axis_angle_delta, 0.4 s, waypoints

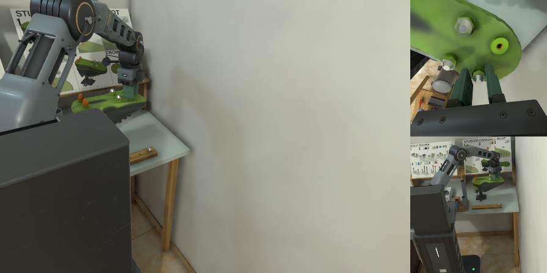R 390 -429 215, -1 0 -100, 62 -78 0, 24. Base. Camera -442 12 689, 57 -60 -57, -65 -75 14

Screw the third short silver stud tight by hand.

position: 0.0 0.0 0.0; rotation: 0.00 0.00 1.00 41.4; gripper: 1.0
base: 0.0 0.0 0.0
